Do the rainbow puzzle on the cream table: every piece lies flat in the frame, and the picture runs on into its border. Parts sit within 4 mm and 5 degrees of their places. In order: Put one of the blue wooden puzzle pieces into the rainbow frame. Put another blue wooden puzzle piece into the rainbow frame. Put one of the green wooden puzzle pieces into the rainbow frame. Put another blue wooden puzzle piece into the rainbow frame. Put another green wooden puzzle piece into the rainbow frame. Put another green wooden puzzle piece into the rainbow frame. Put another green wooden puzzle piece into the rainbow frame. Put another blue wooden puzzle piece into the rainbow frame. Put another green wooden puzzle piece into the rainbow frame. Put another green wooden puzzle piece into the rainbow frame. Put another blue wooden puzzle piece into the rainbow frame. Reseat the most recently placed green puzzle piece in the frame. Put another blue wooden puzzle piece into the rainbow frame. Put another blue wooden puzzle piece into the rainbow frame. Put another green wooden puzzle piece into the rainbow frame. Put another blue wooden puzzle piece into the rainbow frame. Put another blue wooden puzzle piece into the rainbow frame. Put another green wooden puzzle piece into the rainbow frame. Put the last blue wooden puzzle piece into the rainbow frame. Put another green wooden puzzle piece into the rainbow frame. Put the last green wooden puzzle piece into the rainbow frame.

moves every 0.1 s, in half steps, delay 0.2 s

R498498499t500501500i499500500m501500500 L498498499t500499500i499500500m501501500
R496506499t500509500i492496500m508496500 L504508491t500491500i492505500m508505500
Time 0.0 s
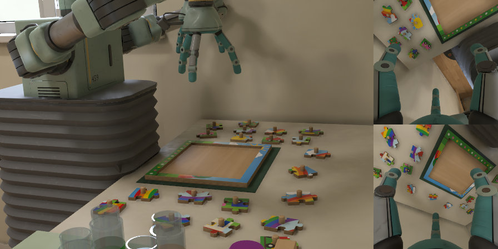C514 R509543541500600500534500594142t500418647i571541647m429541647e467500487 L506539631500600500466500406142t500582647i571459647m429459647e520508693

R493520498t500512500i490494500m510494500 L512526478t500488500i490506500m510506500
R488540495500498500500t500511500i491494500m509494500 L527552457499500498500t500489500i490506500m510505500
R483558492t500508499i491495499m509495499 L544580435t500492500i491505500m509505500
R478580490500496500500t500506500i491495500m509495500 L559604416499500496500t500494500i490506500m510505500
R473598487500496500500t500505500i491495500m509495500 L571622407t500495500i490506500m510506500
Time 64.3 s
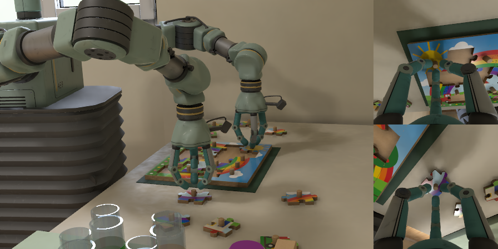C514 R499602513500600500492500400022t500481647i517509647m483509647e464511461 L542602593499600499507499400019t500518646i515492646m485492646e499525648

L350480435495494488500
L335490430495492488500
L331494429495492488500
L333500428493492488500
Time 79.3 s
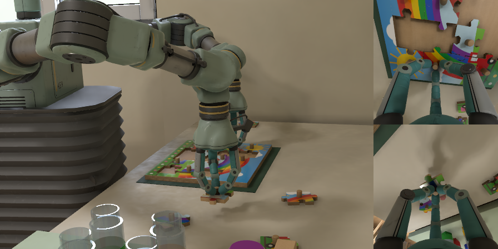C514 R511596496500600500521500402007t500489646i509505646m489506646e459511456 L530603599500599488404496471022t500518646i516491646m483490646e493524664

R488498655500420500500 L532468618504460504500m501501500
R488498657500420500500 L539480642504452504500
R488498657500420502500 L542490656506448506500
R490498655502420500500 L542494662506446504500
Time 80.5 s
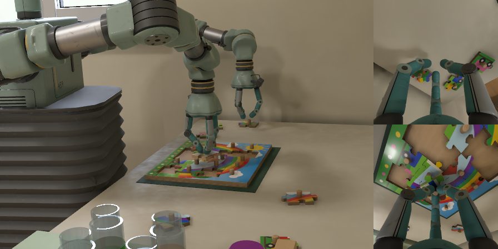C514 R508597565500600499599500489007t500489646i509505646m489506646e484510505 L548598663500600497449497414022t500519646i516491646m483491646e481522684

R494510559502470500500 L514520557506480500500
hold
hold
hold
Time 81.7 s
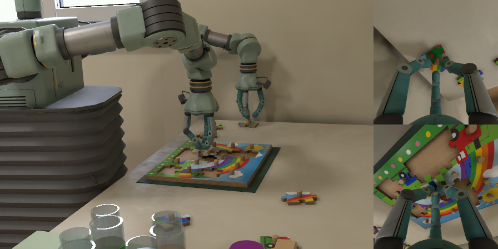C514 R507599578500600500599500511007t500489646i509505646m489506646e485512516 L551602675500600500462500407022t500519646i516491646m483491646e482526682

hold
R498496498
hold
R498498498500498500500 L498498498
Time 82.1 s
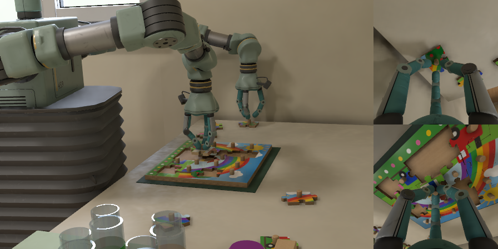C514 R507599577500600500599500511007t500489646i509505646m489506646e485512516 L551602675500600500462500407022t500519646i516491646m483491646e482526682

R498504500496492500500 L496510498
R498510500494484500500 L496524496t500497500i497501500m503502500
R498516500 L496528496t500496500i497502500m504502500
R498516500 L496522498t500496500i497502500m504502500
R498514498 Lt500496500i496502500m504502500
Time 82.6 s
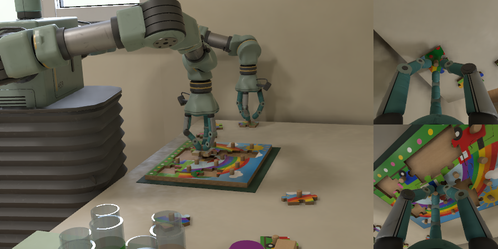C514 R507600577499600498599501516007t500489646i509505646m489506646e485513518 L551605675500600500462500407018t500517646i515491646m485492647e483527682

R498510498500498500500 Lt500496500m504502500
R496510498 Lt500496500i496502500m504502500
R496510498 Lt500496500i496502500m504503500
R496512500 Lt500499499i498501499m502502498
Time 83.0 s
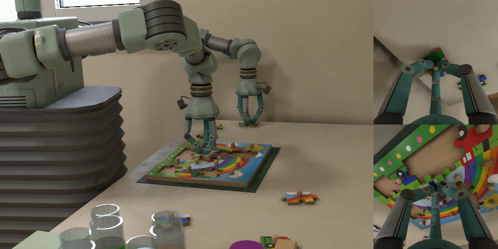C514 R507602577499600498598501518007t500489646i509505646m489506646e486514518 L551607675500600500462500407010t500512646i512493647m489493647e483528682

R498512500 Lt500496498i494503497m506504496
R498508500 Lt500493496i490506494m510506494
R498506498 Lt500492496i490506494m511506494
hold
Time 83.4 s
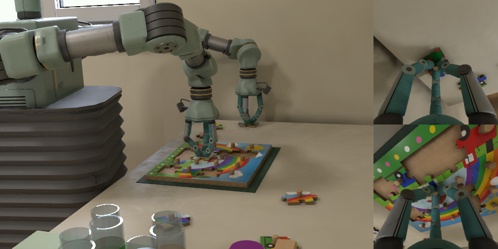C514 R507605578499600497598501518007t500489646i509505646m489506646e486516519 L551607675500600500462500407007t500511646i510494646m490495646e483528682

hold
Lm510505494
hold
hold
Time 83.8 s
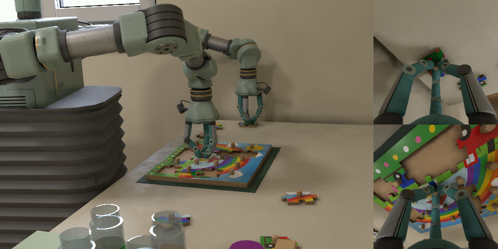C514 R507605578499600498598501518007t500489646i509505646m489506646e486516519 L551607675500600500462500407007t500511646i510494646m490495646e483528682

R498500498t500504498i495497498m506497497
R498502498t500500501i499500500m501500500 L498492496
Rt500498500i501501500m499501500 L496476496
R498500498t500497500i502501500m498501500 L495456488500502500500
R498494498t500496499i504502500m497502500 L485442459500514500500
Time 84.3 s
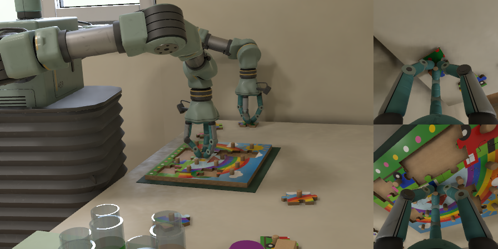C514 R507605578499600498598501518009t500487647i510505647m488506647e486516519 L551606675500600500462500407007t500511646i510494646m490495646e483528682

R498488498500502500500t500495500i507504500m495503500 L473438422500526500500
R496472492500506500500i507505500 L460450382500540500500
R493458480500514500500i504503500m498502500 L451466357500548500500
R486452445500538500500t500499500 L446482341500554500500
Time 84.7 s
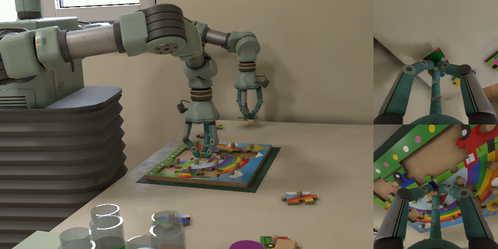C514 R507604577499600497598501517019t500482646i515509646m484509647e486515518 L549598666500600500453500412007t500511646i510494646m490495646e481522683

R478456407500566500500 L443490333500558500500
R474470367500594500500 L443494329500558500500
R466482344500612500500 L443494329500558500500
R463490332498622498500 L443496329498558502500
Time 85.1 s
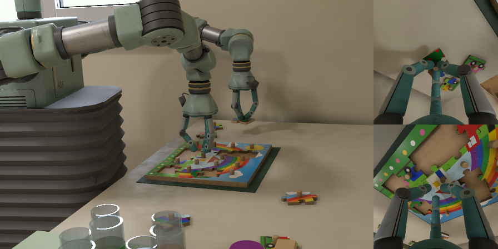C514 R504598564498600498599501483022t500481646i517510646m484510647e484510507 L540596639501600501427501432007t500511646i510494646m490495646e484519680

R461494328498626498500 L443496331498558502500
R461496328498628498500 L443498331498558502500
R461498326498628500500 L443498331500558500500
R461498326500628500500e410508349 L443496331500558500500
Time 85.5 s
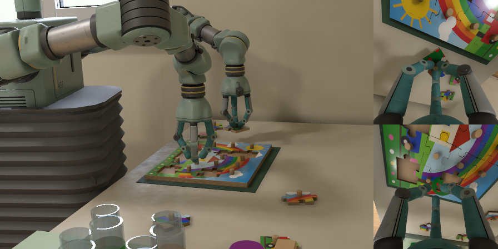C514 R499597538498600499568500427022t500481646i517510646m484510647e477509483 L532596613500600500410500457007t500511646i510494646m490495646e490518669

R461498324500628498500e399508356 L443496331500558500500
R461498326500628498500 L445496331500558500500
R461500326498628498500 L443498331498558500500
R461504332498626498500 L445498331498558500500
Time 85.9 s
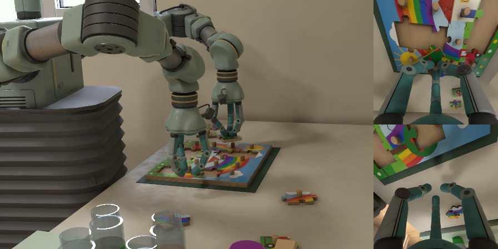C514 R494597512498600500508500400022t500481646i517510646m484510647e462510460 L524596588500600501401500486007t500511646i510494646m490495646e497517652

R464512340498620498500 L443500333498558500500
R469520366498600498500 L446502337500556500500
R475528395498578498500 L446504345500554500500
R484524435498548500500 L456508369498546500500
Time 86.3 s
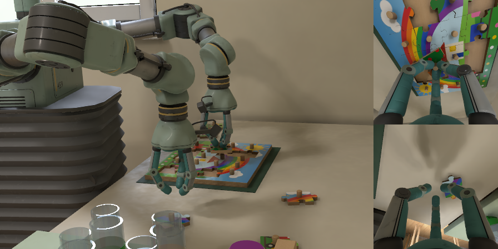C514 R489599488499600500450500413022t500481646i517510646m484510647e444514443 L516596562500600501401500516007t500511646i510494646m490495646e500517631

R492514466498526500500 L463512396498536500500
L476510435498524500500i491506494m509504495
R498498500 L486506467
hold
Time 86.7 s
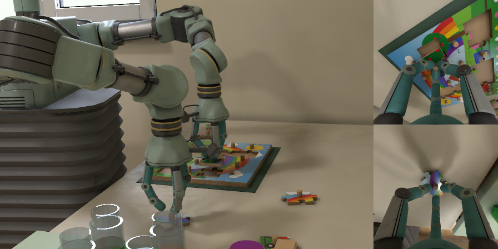C514 R488602482499600500437500422022t500481646i517510646m484510647e438517439 L511598547500600500406500533007t500511646i510494646m490495646e500518614

hold
hold
hold
hold
hold
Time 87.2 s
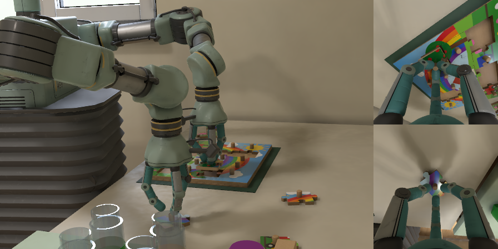C514 R487602482499600500437499422022t500481646i517510646m484510647e438517439 L510599545500600500407500536007t500511646i510494646m490494646e499519612

R498496506 L500498506
hold
hold
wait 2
R498514502 L496506504502502500500
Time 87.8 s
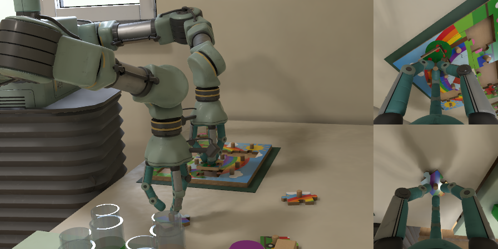C514 R488602482499600500437499422022t500481646i517510646m484510647e438517439 L510599546500600500407500536007t500511646i510494646m490494646e500519613

R498528502500500498500t500504500i497498500m504498500 L496512504502502502500
R498530502t500505500i496498500m504497500 L496518504
R498522502t500505500i496498500m504497500 L498520504
Rt500505500i496498500m505497500 L498520502500502500500
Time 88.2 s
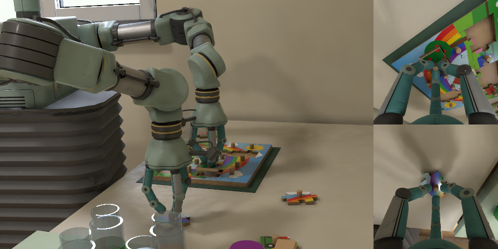C514 R488605482500600500437500422017t500484647i515509646m486508647e439519440 L510600546499600501407499536007t500511646i510494646m490494646e500520612

Rt500505500i496497500m505497500 L498518502
Rt500505500i496497500m505497500 L498516502500500500500
R498498502t500501499i499499499m502499498 L498512502t500494497i493504496m507504497
Rt500504498i494497497m506497496 L498510502t500498499i498502499m502501499
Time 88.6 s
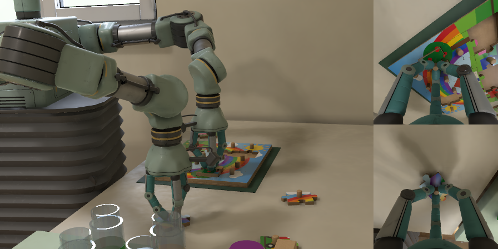C514 R487606482500600500437500422008t500489647i512507647m489506648e439519440 L510604546499600501407499537007t500511646i511494646m490494646e500522612

Rt500507496i490494494m510494494 L498506500t500501500i501500500m499500500
Rt500509495i489494493m512493493 Lt500502500i502499500m498499500
Lt500503500i503498500m497498500
Ri490494494m511494494 L498496502t500504500i504498500m497498500
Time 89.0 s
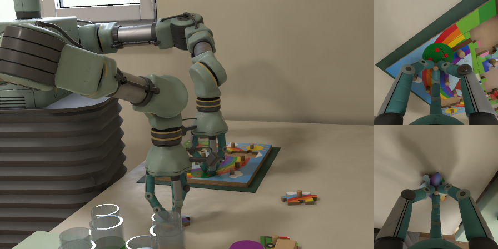C514 R487607482500600500437500422007t500490646i511506646m490505646e439520440 L510605546499600501407498537011t500513646i512493646m488494646e500523611

R498494502 L498488504t500505500i503498500m496497500
R498476502 L498472504m496498500
R500454506500494500500 L503454510500496498500
R515434523500474500500 L520446535500486498500
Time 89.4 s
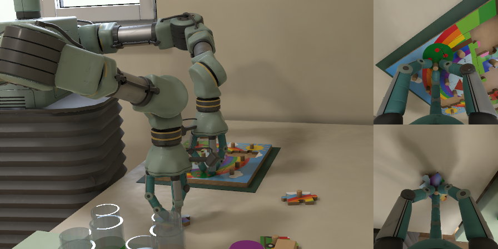C514 R487606482500600500437500422007t500490646i511506646m490505646e439519439 L510604546499600501407498537020t500518646i515491646m484491646e500522612

R531426544500450500500 L540446566500474500500i501499500
R550438569500422500500e567450552 L564458598500462500500
R564458586500402500500 L580474619500452500500
R570478596500390500500 L589486633500448500500
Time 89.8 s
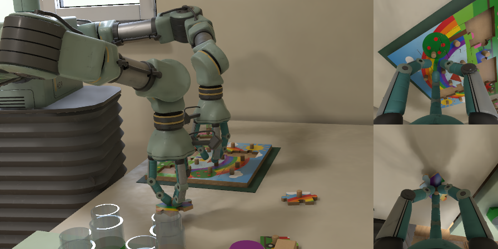C514 R492596488500600500459500409007t500490646i511506646m490505646e442514442 L517596555499600501403499524021t500518646i516491646m484491646e500517619

R574488597500384500500 L591492639500444498500
R574494599500382500500 L591496639500444498500
R574496599500380500500 L589496639500444498500
R575496601500380500500 L591498639500444498500
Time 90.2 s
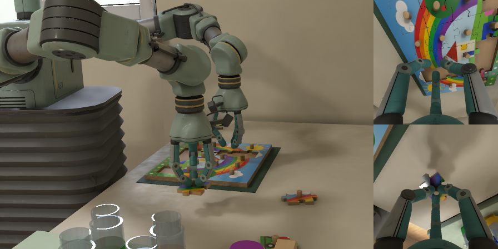C514 R502594501500600500510500400007t500490646i511506646m490505646e456509454 L529595573499600501400499499022t500518646i516490646m484491646e500517634

R575496601500380500500 L591498640500444498500
R575498601502382500500 L589498637500446498500
R572498596502386498500 L585498631500448498500
R561498582502402498500 L571496612500456500500
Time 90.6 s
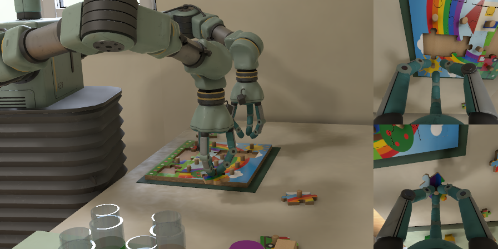C514 R514594516499600500566500425007t500490646i511506646m490505646e469508469 L543595594500600500405500470022t500518646i516490646m484491646e499518646

R548498567500420498500 L556496589500464500500
R531496542500448498500 L536496558500476500500
R515496523
hold
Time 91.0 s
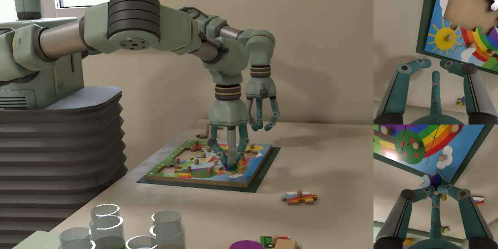C514 R523594527500600500593500462007t500490646i511506646m490505646e476509481 L553595609499600500413499451022t500518646i516490646m484491646e498520650

hold
hold
hold
hold
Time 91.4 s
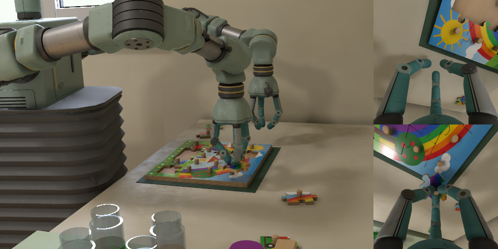C514 R524594529500600500594500467007t500490646i511506646m490505646e476510482 L554595611499600500414500449022t500518646i516490646m484491646e498520650

hold
R496498498 L496496496
R496498496
R496498496500498500500
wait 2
